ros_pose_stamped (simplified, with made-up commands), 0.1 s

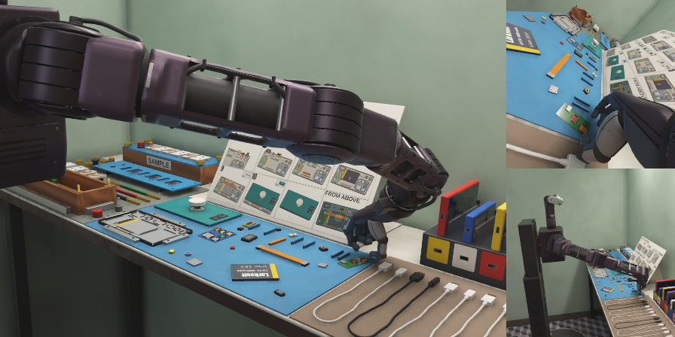R 565 -289 9, 0 0 -100, 28 96 0, 17, tips 14 19 90, 14 60 91, 5 36 63, -9 34 55, -18 33 50. Base. Camera -247 -711 387, 74 63 -24, 65 -76 3
pose: {position: {x: 0.5651, y: -0.2887, z: 0.0090}, orientation: {x: -0.140, y: -0.990, z: 0.000, w: 0.001}}
gripper: {position: 0.0167}
thumb: {thumb_x: 0.0138, thumb_y: 0.0189, thumb_z: 0.0900}
index: {index_x: 0.0139, index_y: 0.0599, index_z: 0.0913}
middle: {middle_x: 0.0054, middle_y: 0.0365, middle_z: 0.0625}
ring: {ring_x: -0.0085, ring_y: 0.0339, ring_z: 0.0554}
little: {little_x: -0.0180, little_y: 0.0328, little_z: 0.0501}
base: {forward: 0.0000, left: 0.0000, turn_left: 0.000}

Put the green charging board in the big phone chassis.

pose: {position: {x: 0.5652, y: -0.2884, z: 0.0015}, orientation: {x: -0.140, y: -0.990, z: 0.000, w: 0.001}}
gripper: {position: 0.0171}
thumb: {thumb_x: 0.0140, thumb_y: 0.0190, thumb_z: 0.0908}
index: {index_x: 0.0143, index_y: 0.0592, index_z: 0.0911}
middle: {middle_x: 0.0054, middle_y: 0.0365, middle_z: 0.0620}
ring: {ring_x: -0.0088, ring_y: 0.0340, ring_z: 0.0547}
little: {little_x: -0.0176, little_y: 0.0328, little_z: 0.0497}
base: {forward: -0.0002, left: 0.0002, turn_left: 0.000}
